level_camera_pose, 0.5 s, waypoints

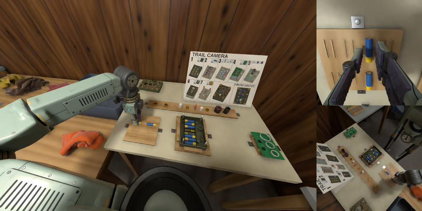R -116 447 337, 0 100 0, 17 0 99, 24. Base. Camera 490, 0 71 70, 100 0 0
R471612334500600500517500599024 B500500500

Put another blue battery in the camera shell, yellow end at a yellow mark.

R471615334500600500517500599009
